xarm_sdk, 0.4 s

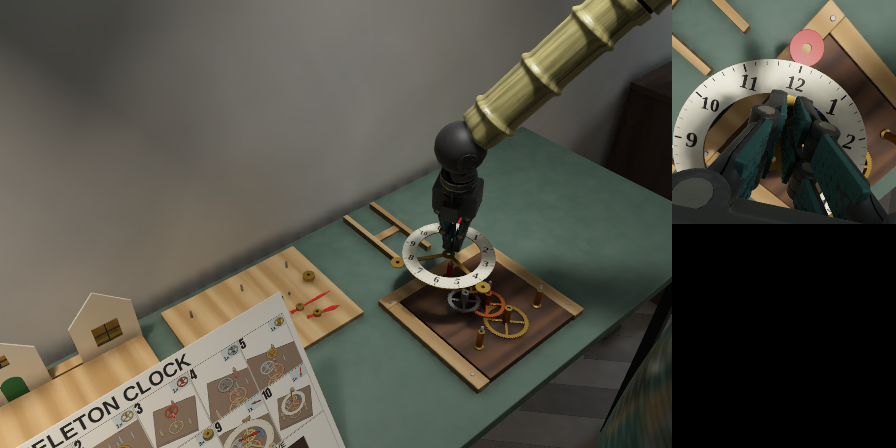R 702 -290 136, 9 -15 -98, -86 -51 0, 8. Base. Camera 80 381 918, 65 -41 -64, -56 -83 -3
arm.set_servo_cartesian([702.4, -290.5, 136.3, 179.7, -10.2, -59.0])
arm.set_gripper_position(60)
base.move(0.0, 0.0, 0.0)

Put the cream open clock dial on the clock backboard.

arm.set_servo_cartesian([685.4, -291.3, 141.5, 179.9, -9.8, -41.5])
arm.set_gripper_position(56)
